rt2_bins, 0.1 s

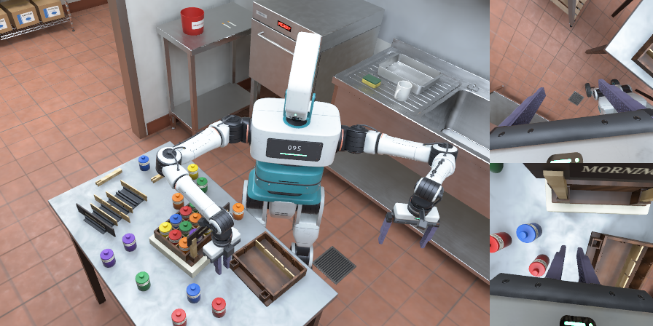R 501 -223 93, 0 1 -100, -75 66 1, 26. L 432 378 249, 0 0 -100, -1 -100 0, 128. Base. Camera 1325 -121 1406, -72 -4 -69, -9 100 4

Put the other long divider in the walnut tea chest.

0 137 109 128 127 127 129 202 128 128 128 128 128 128 0 128 128 128
